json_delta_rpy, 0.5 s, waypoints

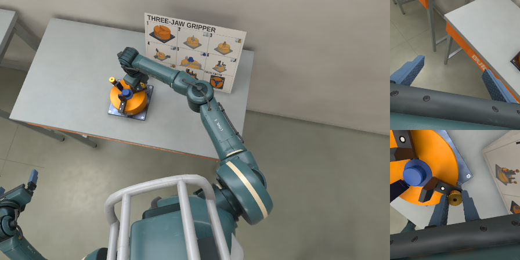R 627 -168 117, 0 0 -100, 40 -92 0, 26. L 487 384 239, 74 -6 -67, -8 -100 0, 110. Base. Camera 108 -102 1079, 22 -14 -97, -56 -83 -1

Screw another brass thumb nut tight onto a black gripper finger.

{"right": {"position": {"x": 0.6, "y": 0.8, "z": -2.1}, "rotation": {"roll": -0.1, "pitch": 0.0, "yaw": -61.2}, "grip": 0.00}, "left": {"position": {"x": 0.6, "y": 0.3, "z": -0.3}}, "base": {"forward": 0.2, "left": 0.1, "turn_left": 0.0}}
